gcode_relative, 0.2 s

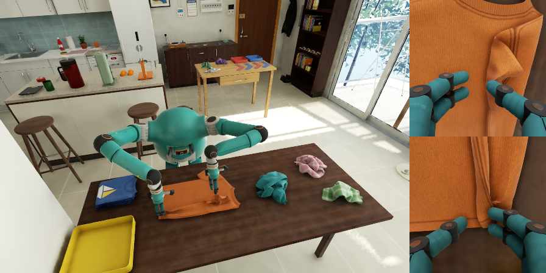R 538 -115 29, 1 -1 -100, 100 9 1, 26, tips 0 -22 145, 12 21 147, -12 21 146. L 472 179 55, 20 2 -98, 98 9 20, 22, tips 0 20 146, 12 -20 147, -12 -19 146. Base. Camera 1240 75 959, -81 7 -58, 12 99 -5

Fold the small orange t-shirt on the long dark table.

T1 G91 G1 X-9.9 Y-1.0 Z16.4 A0.0 B0.4 C-0.1 S26.3
T2 G91 G1 X-6.4 Y-0.3 Z15.2 A-0.2 B4.1 C0.0 S22.1
